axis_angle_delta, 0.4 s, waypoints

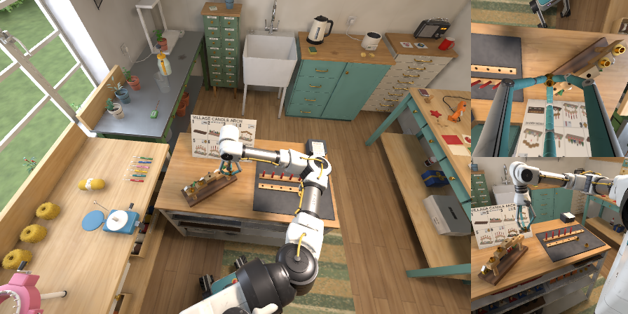R 537 -216 254, -1 0 -100, 83 56 -1, 14, tips 0 -13 199, 12 6 200, -11 7 200. Base. Camera 54 -25 1174, 51 -23 -83, -40 -91 1

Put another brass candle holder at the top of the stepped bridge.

position: 5.4 9.5 -1.2; rotation: -0.01 -1.00 -0.09 0.4; gripper: 0.1; thumb: 0.0 0.6 -0.2; index: -1.0 -0.5 -0.4; middle: 0.7 -0.4 -0.3
base: 0.0 0.0 0.0
